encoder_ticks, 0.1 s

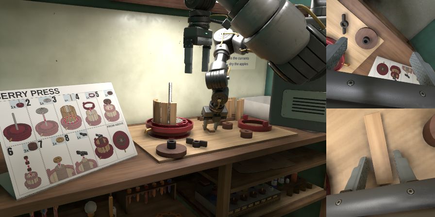R joints 103 13 -136 123 -75 -24 68, 471 -274 829, 33 -38 -86, -75 -66 0, 44. L joints 133 24 -91 128 -76 41 -160, 363 134 1132, 0 0 -100, 0 100 0, 110. Torso joints 692. Base. Camera 14 876 1169, 53 -83 -20, -84 -54 2
3218,2193,502,3453,1193,1771,2826,44,3561,2317,1011,3507,1184,2509,222,110,692,0,0,2048

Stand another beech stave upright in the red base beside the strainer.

3217,2193,502,3453,1193,1771,2827,4,3561,2317,1011,3508,1184,2509,222,110,692,0,0,2048
